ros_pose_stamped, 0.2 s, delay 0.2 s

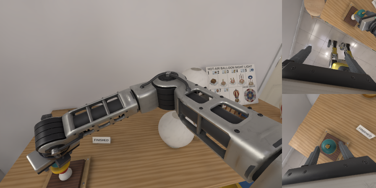R 474 94 131, 45 23 -86, 46 -89 0, 62. L 284 260 358, 0 0 -100, 0 -100 0, 110. Base. Camera 122 -40 516, 79 -39 -48, -44 -90 0
right_pose: {position: {x: 0.4743, y: 0.0942, z: 0.1309}, orientation: {x: -0.938, y: -0.227, z: -0.254, w: 0.062}}
right_gripper: {position: 0.0618}
left_pose: {position: {x: 0.2841, y: 0.2596, z: 0.3582}, orientation: {x: 1.000, y: 0.001, z: 0.000, w: 0.001}}
left_gripper: {position: 0.1100}
base: {forward: 0.0000, left: 0.0000, turn_left: 0.000}

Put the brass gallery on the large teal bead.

right_pose: {position: {x: 0.4775, y: 0.0323, z: 0.1612}, orientation: {x: -0.945, y: -0.185, z: -0.264, w: 0.050}}
left_pose: {position: {x: 0.2837, y: 0.2595, z: 0.3584}, orientation: {x: 1.000, y: 0.001, z: 0.000, w: 0.001}}
